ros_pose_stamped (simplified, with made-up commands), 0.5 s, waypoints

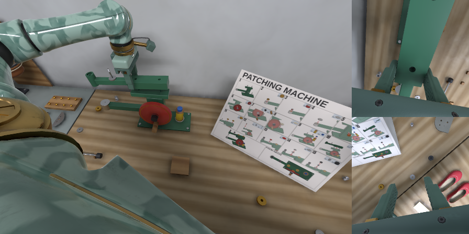R 428 -335 324, 20 1 -98, 0 -100 -1, 49. L 390 445 230, 1 0 -100, -87 -49 -1, 44. Base. Head 36 52. Camera 115 46 601, 50 36 -79, 59 -81 0
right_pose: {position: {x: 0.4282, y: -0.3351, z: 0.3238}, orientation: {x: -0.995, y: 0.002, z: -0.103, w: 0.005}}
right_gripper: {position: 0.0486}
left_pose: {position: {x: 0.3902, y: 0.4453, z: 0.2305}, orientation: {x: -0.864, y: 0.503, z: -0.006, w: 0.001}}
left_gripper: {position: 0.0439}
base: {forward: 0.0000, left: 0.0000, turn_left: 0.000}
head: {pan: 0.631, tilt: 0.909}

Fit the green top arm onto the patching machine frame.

right_pose: {position: {x: 0.4283, y: -0.3365, z: 0.3229}, orientation: {x: -0.995, y: 0.000, z: -0.103, w: 0.007}}
left_pose: {position: {x: 0.3899, y: 0.4442, z: 0.2300}, orientation: {x: -0.864, y: 0.503, z: -0.005, w: -0.002}}
left_gripper: {position: 0.0337}
base: {forward: 0.0000, left: -0.0002, turn_left: 0.000}
